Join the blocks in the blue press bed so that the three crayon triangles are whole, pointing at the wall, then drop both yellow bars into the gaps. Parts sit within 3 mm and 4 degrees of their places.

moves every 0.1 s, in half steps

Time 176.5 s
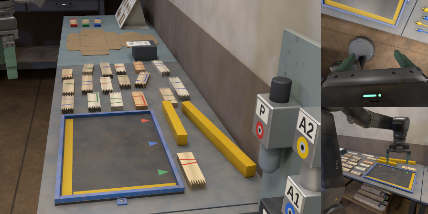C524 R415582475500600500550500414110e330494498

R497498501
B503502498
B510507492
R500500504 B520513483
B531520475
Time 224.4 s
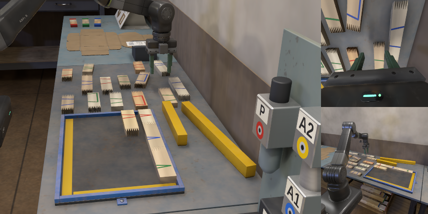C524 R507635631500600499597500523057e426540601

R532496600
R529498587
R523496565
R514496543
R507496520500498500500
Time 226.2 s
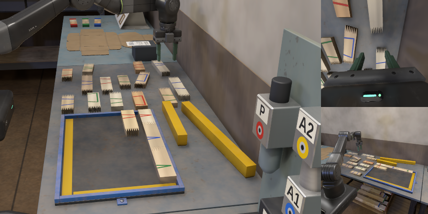C524 R512634669500600500597500525057e429561629

B501560499
B501557499
B501549499
B501538499
B501525500
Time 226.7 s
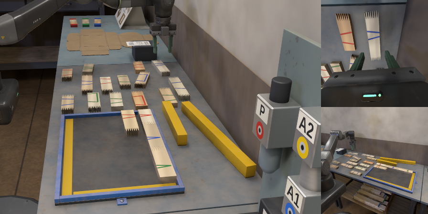C524 R508635697500600499597500525057e425561657

hold
hold
hold
hold
hold
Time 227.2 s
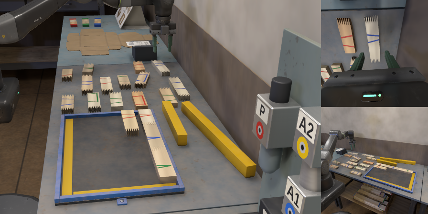C524 R507634698500600500597500525057e424561659

hold
hold
hold
R496520499
R495542503
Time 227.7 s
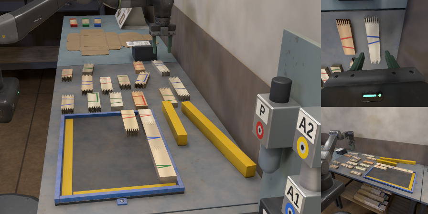C524 R507637699500600500597500525057e424562659

R495550503
R496542501
R496524499
hold
hold
hold
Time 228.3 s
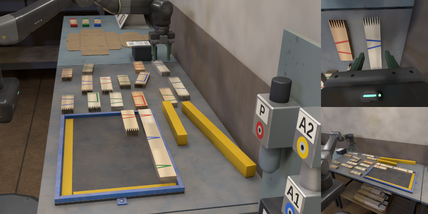C524 R507645700500600500597500525057e425565661

R498518498
R498540498
R498546498
R498534500500498498460
R496520497500498500460
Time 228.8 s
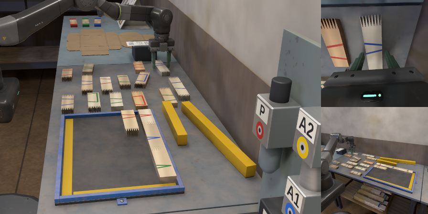C524 R506654700500600500597500526057e426569661

R498508498502500500460
R498500498502500500460
R498498498500500500490
R498500498500500500490
R498498498500500498490
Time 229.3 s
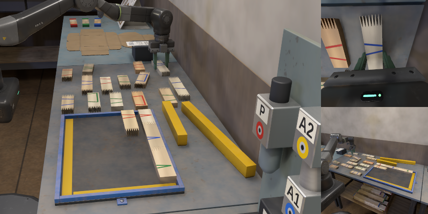C524 R506655700500600500597500525042e426570661

hold
hold
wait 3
R498478498
R498452498
R498422489
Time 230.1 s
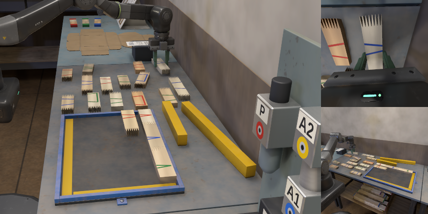C524 R506651700500600500597500525042e425567661

R497410473
R492430432
R489466392500502502500
R486488374
R486496372500502500500
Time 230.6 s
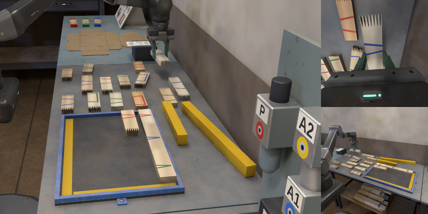C524 R505637680500600500597500525042e423547649

R486498374
R486498372500502500500
R486498372
R486498372
R486496374
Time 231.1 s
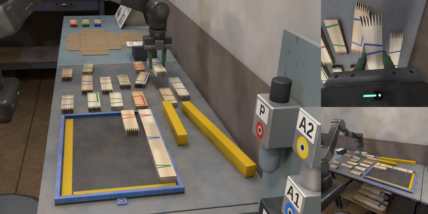C524 R502637646500600500597500524042e422533631

R486496374500502500500
R486498374
R486498372
R488498374498502500500
R488498374
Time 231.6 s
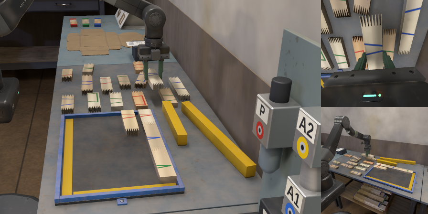C524 R499637611500600501598500522042e421527614

R486500374
R486498374
R486498374500502502500
R486498374
R486498376498502500500
